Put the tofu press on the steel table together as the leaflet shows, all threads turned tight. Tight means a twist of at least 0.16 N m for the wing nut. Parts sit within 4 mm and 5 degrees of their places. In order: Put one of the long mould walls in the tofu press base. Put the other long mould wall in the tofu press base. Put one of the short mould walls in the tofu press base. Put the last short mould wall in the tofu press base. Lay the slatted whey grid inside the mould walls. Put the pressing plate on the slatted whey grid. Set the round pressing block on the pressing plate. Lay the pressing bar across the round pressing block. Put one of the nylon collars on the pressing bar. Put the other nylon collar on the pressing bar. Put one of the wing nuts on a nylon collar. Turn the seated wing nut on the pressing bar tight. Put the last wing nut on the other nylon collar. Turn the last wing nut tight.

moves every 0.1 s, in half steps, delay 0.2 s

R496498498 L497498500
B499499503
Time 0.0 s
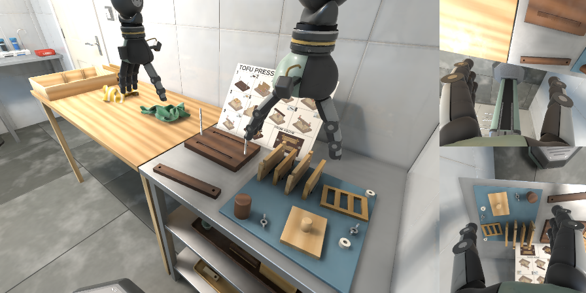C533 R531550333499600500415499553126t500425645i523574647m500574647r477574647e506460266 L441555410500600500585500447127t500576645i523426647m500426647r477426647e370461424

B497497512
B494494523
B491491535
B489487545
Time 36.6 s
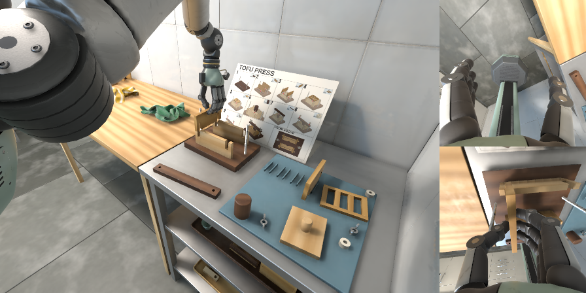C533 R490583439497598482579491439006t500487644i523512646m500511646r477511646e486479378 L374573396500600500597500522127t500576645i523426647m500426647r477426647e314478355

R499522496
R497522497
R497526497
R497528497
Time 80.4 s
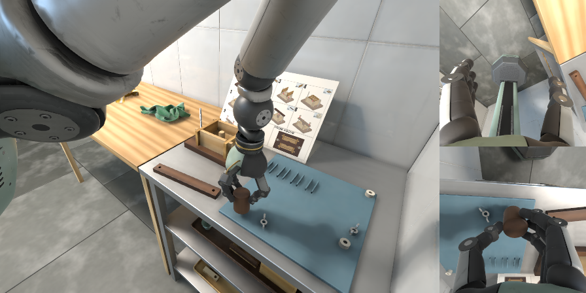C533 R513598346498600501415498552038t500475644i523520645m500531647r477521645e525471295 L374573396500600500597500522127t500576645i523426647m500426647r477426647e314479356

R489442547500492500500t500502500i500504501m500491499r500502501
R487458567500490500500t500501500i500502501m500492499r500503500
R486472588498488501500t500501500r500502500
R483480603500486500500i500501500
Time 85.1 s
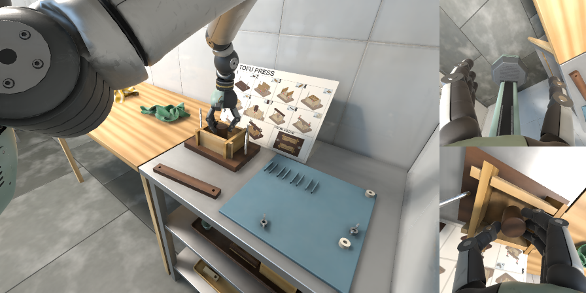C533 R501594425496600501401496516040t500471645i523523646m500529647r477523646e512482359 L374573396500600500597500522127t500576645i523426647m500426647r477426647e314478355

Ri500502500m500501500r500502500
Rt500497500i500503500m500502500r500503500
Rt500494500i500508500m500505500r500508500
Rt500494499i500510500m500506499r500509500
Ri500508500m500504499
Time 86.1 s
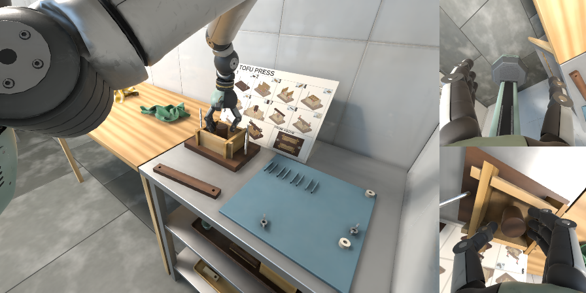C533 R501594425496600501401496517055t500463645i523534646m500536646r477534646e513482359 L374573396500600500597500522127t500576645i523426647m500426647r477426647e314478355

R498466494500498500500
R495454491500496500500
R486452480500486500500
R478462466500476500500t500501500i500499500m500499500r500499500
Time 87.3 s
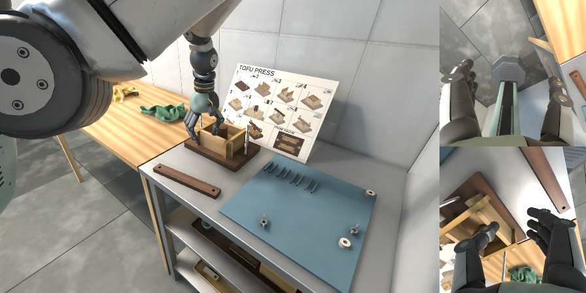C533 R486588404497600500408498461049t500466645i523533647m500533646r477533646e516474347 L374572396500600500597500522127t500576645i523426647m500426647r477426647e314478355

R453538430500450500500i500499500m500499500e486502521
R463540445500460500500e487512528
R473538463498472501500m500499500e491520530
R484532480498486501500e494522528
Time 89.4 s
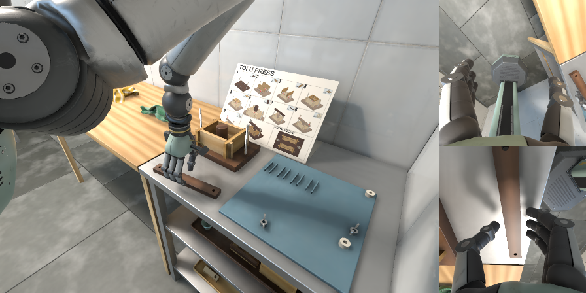C533 R471611379499600498449498414047t500467645i523531647m500531647r477532647e514481356 L374572396500600500597500522127t500576645i523426647m500426647r477426647e314478356

R500510497500500500500t500506499i500495500m500495500r500495500
Ri500492500m500492500r500492500
R497498497t500505500i500495500m500495500r500494500
Rt500505500i500495500m500495500r500495500
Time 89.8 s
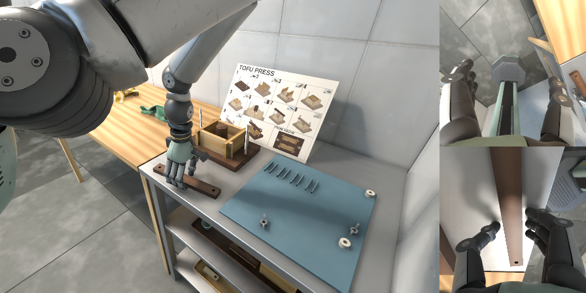C533 R471615379499600498449497414042t500470645i523529647m500529647r477529647e514485359 L374573396500600500597500522127t500576645i523426647m500426647r477426647e314478356

Rt500504500i500495500m500495500r500495500
Rt500504500i500496500
Rt500504499i500498499m500498499r500498499
Rt500515495i500494498m500494498r500494498
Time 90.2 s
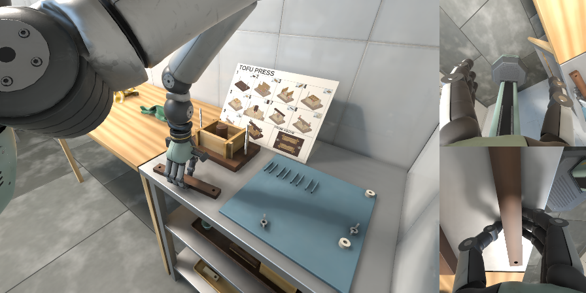C533 R471615379499600498449497414032t500474645i523523647m500524647r477524647e514485359 L374573396500600500597500522127t500576645i523426647m500426647r477426647e314478356

Rt500524490i500489496m500489496r500489496
R499496498t500525490i500488496r500488496
R499486498i500487496m500487496r500487496
R500474500
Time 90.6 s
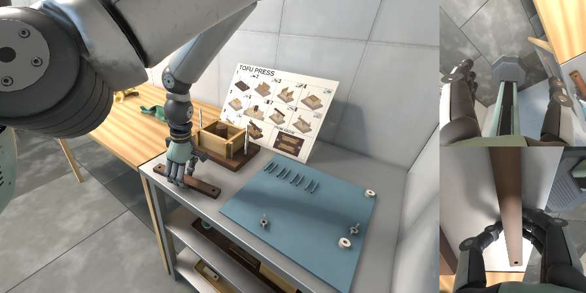C533 R471615379499600498449497414029t500476644i523522646m500522646r477522646e514485359 L374573396500600500597500522127t500576645i523426647m500426647r477426647e314478356

R505460506
R512446518500502500500t500522491
R525434534
R533428550500504500500
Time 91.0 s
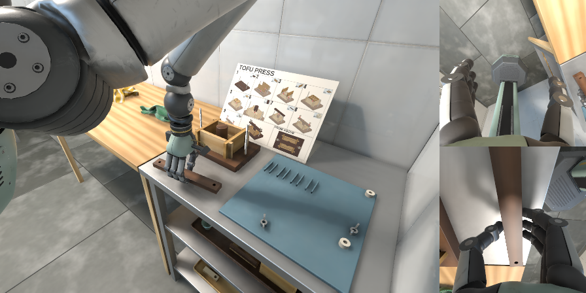C533 R471611380499600498449497414028t500476644i523522646m500522646r477522646e515482356 L374573396500600500597500522127t500576645i523426647m500426647r477426647e314478356

R542428564500506500500
R549432573499506498500
R553434578499506498500
R553432581502508499500e472472507
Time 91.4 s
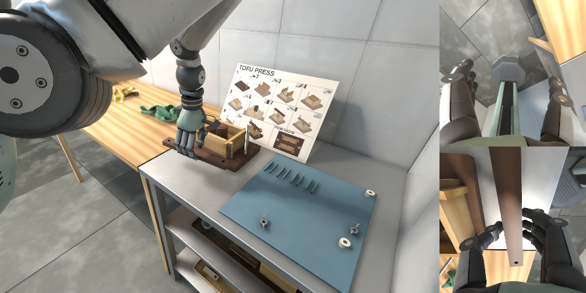C533 R480594392498600498446497416028t500476644i523522646m500522646r477522646e516474348 L374572396500600500597500522127t500576645i523426647m500426647r477426647e314478356

R553432581502508499500
R553432578500506500500
R553434578500506500500
R552438577502506499500
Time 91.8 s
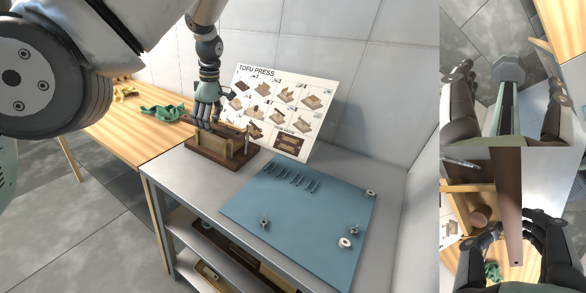C533 R492580410498600497442497419028t500476644i523522646m500522646r477522646e511468348 L374573396500600500597500522127t500576645i523426647m500426647r477426647e314479355

R544452567502506499500
R534470555
R526494538500504500500
R516514523
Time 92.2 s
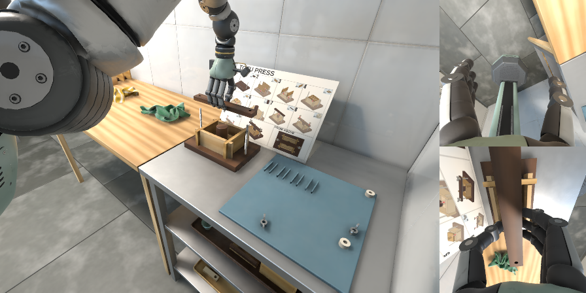C533 R501570425498600498438497421028t500476644i523522646m500522646r477522646e504466354 L374573396500600500597500522127t500576645i523426647m500426647r477426647e314479355

R508528509
R501532502
R499524498
R499514496502500499500
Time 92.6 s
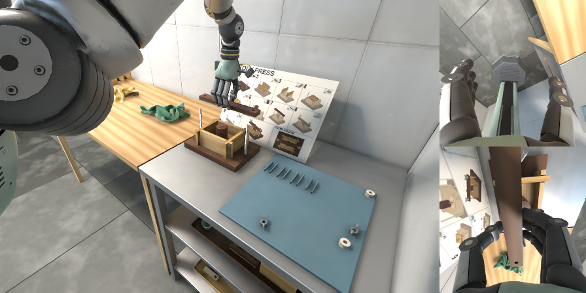C533 R506573431497600497437496423028t500476644i523522646m500522646r477522646e501469360 L374573396500600500597500522127t500576645i523426647m500426647r477426647e314479355

hold
R497500497
hold
hold
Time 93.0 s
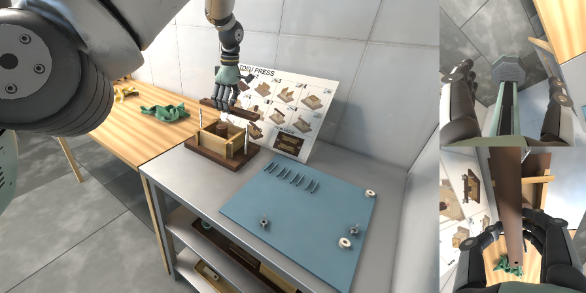C533 R506576432498600498437497422028t500476644i523522646m500522646r477522646e502471361 L374572396500600500597500522127t500576645i523426647m500426647r477426647e314479355

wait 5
R494498489
R489498483498500501500
R482498478
R479500474498500501500
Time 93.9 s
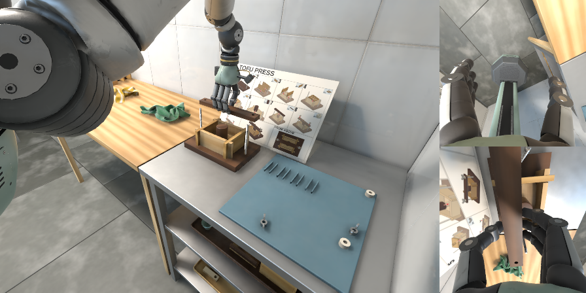C533 R505577431498600498437497422028t500476644i523522646m500522646r477522646e502471361 L374573396500600500597500522127t500576645i523426647m500426647r477426647e314479355

R481500477498500501500t500521492
R486500483498502501500
R491502489
R495504494
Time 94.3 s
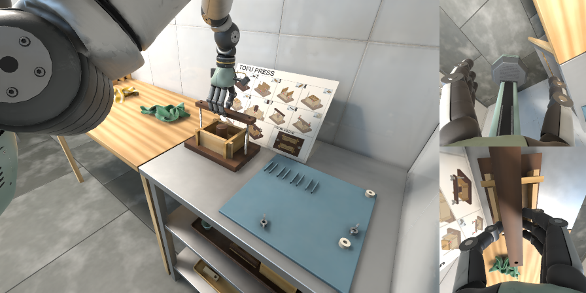C533 R502577427497600496437495422028t500476644i523522646m500522646r477522646e504470358 L374573396500600500597500522127t500576645i523426647m500426647r477426647e314479355

R497510497
R499518496
R500528497
R500534497
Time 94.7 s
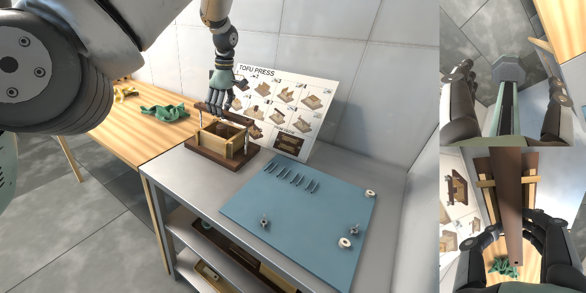C533 R501579426496600496436495423028t500476644i523522646m500522646r477522646e504471358 L374573396500600500597500522127t500576645i523426647m500426647r477426647e314479355

R497532497
R497526497
R497518497
R497508497
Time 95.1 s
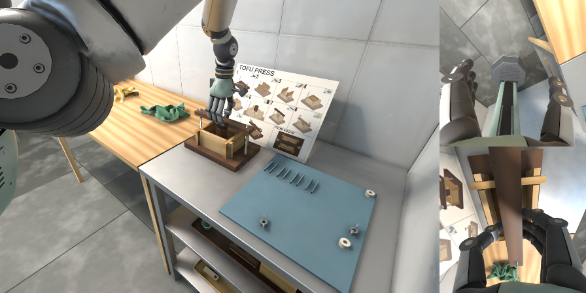C533 R501586426496600496436494423028t500476644i523522646m500522646r477522646e505474361 L374573396500600500597500522127t500576645i523426647m500426647r477426647e314479355

hold
hold
Rt500516494i500490497m500491497r500490497
Rt500506498i500497499m500497499r500497499
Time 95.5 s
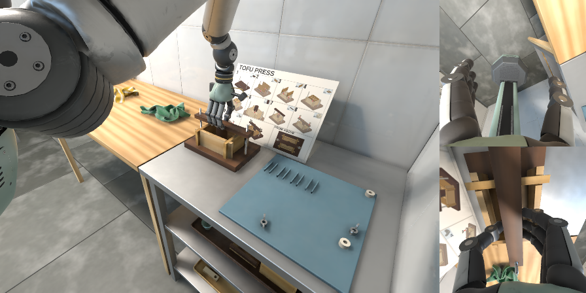C533 R501589425497600496436495423030t500475644i523522646m500523646r477523646e505476361 L374573396500600500597500522127t500576645i523426647m500426647r477426647e314479355

Rt500499500i500501500m500501500r500501500
hold
Ri500501500m500501500r500501500
Rt500499500i500501500m500501500r500501500
Rt500497500i500503500m500503500r500503500
Rt500494500i500506500m500505500r500505500
Rt500494500m500505500r500505500
Rt500496500
hold
R499488498t500500501
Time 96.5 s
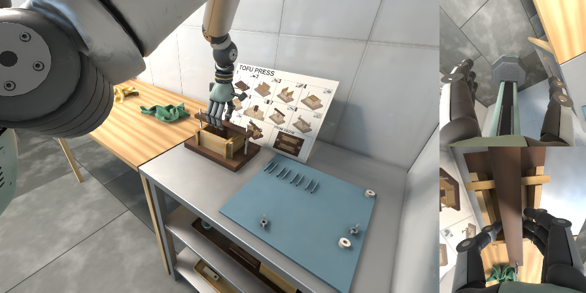C533 R501589425496600496436495423039t500471644i523527646m500527646r477527646e505476361 L374573396500600500597500522127t500576645i523426647m500426647r477426647e314479355

R499476498
R499456496
R499440493
R507434484500504500500
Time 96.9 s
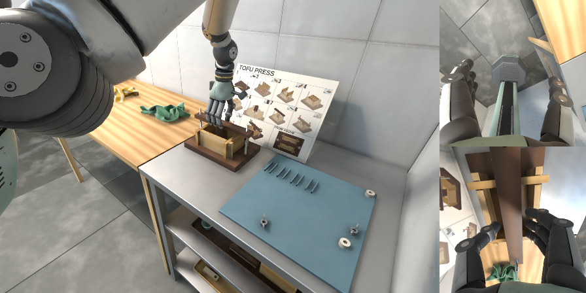C533 R501588426496600496436495423044t500468645i523530646m500529646r477530646e505475361 L374573396500600500597500522127t500576645i523426647m500426647r477426647e314479355

R517438471500508500500
R531458452499514498500
R542478435499520498500t500501500
R555498419499526498500i500499500m500499500r500499500
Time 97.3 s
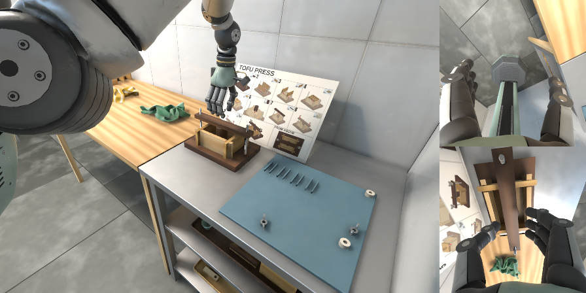C533 R502574423496600496434495425043t500469645i523530646m500530646r477530646e506468354 L374573396500600500597500522127t500576645i523426647m500426647r477426647e314479355

R562512408502530499500
R564518402500532497500t500503499
R563518400499532498500t500501500i500499500m500499500r500499500e538510420
R563518400499532498500t500503499e525500423
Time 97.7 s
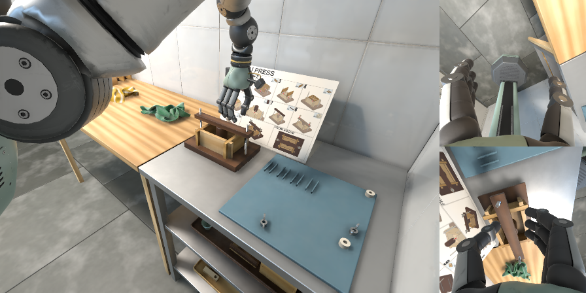C533 R514573407496600497422495438042t500469645i523529646m500529646r477529646e517469338 L374573396500600500597500522127t500576645i523426647m500426647r477426647e314479355

R563518403500532497500t500505499i500497500m500497500r500497500e516498425
R563518403500530497500t500501500i500499500m500500501r500499500e509496428
R566520400499532498500t500503500i500498500m500498500r500498500e504492432
R564518402500532500500t500499501m500499500
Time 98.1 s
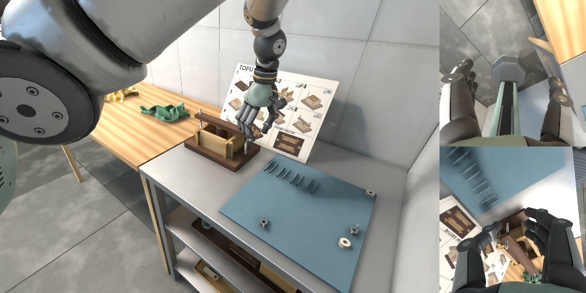C533 R527578386497600498409496458039t500472644i523528646m500528646r477528646e524470320 L374572396500600500597500522127t500576645i523426647m500426647r477426647e314479355

R564520402500532500500
R564520402499530498500
R564518402499530498500t500501500i500499500m500499500r500499500
R563518403500530500500t500501500
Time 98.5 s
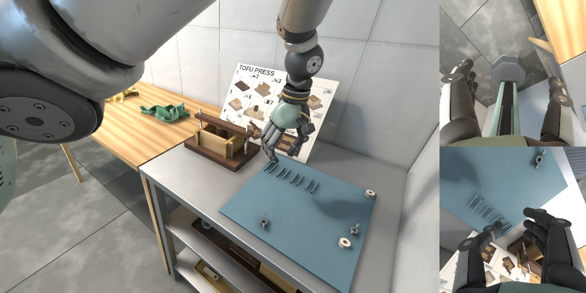C533 R542583365496600499402496481037t500473645i523527646m500527647r477527646e524468304 L374573396500600500597500522127t500576645i523426647m500426647r477426647e314479356

R563518403502532499500i500499500m500498500r500499500
R563518403500532497500i500499500m500499500
R563520406499530498500t500501500i500499500m500499500r500499500
R556524416500526500500
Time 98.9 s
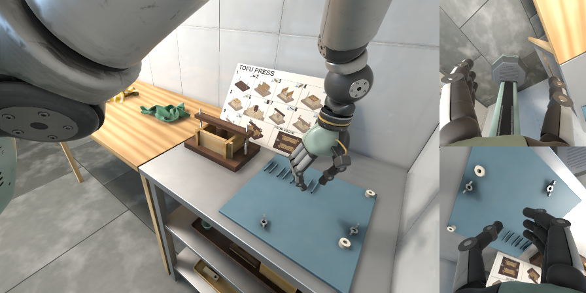C533 R556587344496600500400496504036t500473645i523526646m500526647r477526646e523468293 L374573396500600500597500522127t500576645i523426647m500426647r477426647e314479356

R543530432500522500500
R531538449500516500500
R518542468499510498500
R507542484
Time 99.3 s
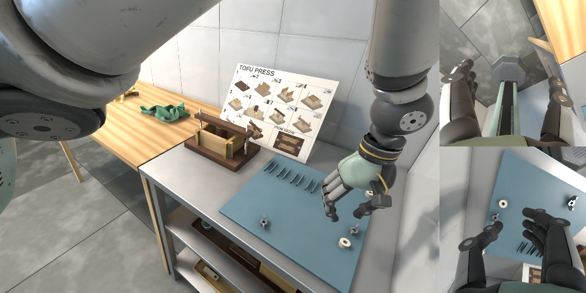C533 R568593326496600501403496525034t500473645i523525646m500525647r477525646e524472287 L374572396500600500597500522127t500576645i523426647m500426647r477426647e314479356

R502536493
R500524497502500499500
R499516498
R499506498
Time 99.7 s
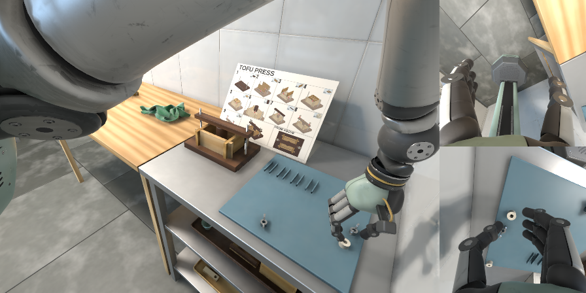C533 R570602322497600500404497529034t500473645i523525646m500525647r477525646e527477288 L374573396500600500597500522127t500576645i523426647m500426647r477426647e314479356

hold
hold
hold
hold
hold
